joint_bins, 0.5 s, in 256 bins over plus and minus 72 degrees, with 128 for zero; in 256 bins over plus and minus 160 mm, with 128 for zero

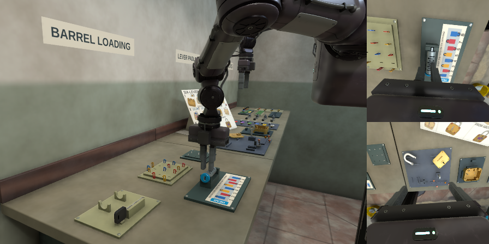R joints -18 132 24 117 -70 34 139, 417 -316 286, 0 0 -100, 0 -100 0, 110. L joints 96 53 -115 116 -70 -6 60, 402 218 64, 0 0 -100, -100 2 0, 13. Torso joints 787. Base. Camera 185 856 325, 42 -89 -19, -90 -43 3

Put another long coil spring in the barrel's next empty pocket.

128 128 128 128 128 128 128 255 132 127 126 129 128 131 130 30 127 128 128 128
